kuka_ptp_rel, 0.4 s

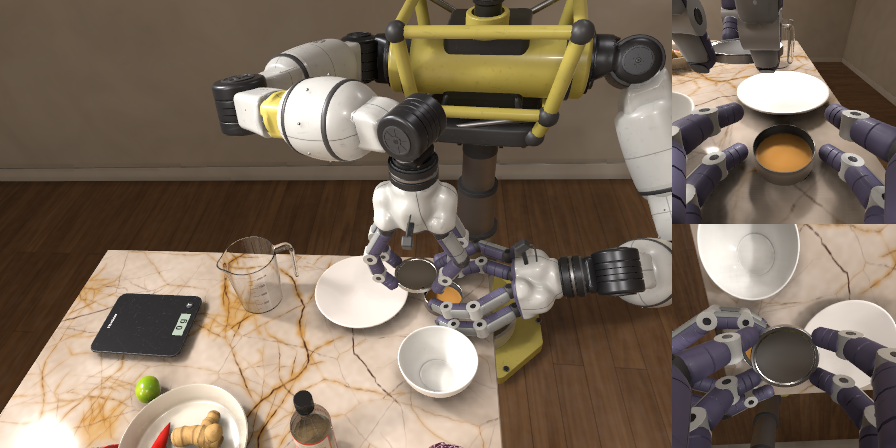R joints 103 18 -84 85 -78 100 -26, 701 -59 1059, 0 1 -100, 9 -100 -1, 64, tips 32 -43 233, 29 47 233, -29 47 233, -29 -44 233. L joints 32 24 -26 111 -90 67 -129, 650 -11 955, 8 -96 -28, -100 -9 0, 102, tips 29 64 235, 29 -64 235, -29 -62 235, -29 62 235. Torso joints 566. Camera 1413 94 1851, -69 -30 -66, -30 95 -12

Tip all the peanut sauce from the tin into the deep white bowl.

R: PTP_REL {A1 -0.63, A2 2.01, A3 -0.60, A4 -8.17, A5 -2.25, A6 1.04, A7 -10.40}
R: GRIP(49.8)
R: SET_index({index_x 1.0, index_y 0.0, index_z 0.0})
R: SET_middle({middle_x 1.0, middle_y 0.0, middle_z 0.0})
R: SET_ring({ring_x 1.0, ring_y 0.0, ring_z 0.0})
L: PTP_REL {A1 3.74, A2 0.78, A3 -2.55, A4 0.67, A5 -3.06, A6 2.51, A7 4.94}
L: GRIP(102.4)
L: SET_ring({ring_x 0.0, ring_y 1.5, ring_z -0.4})
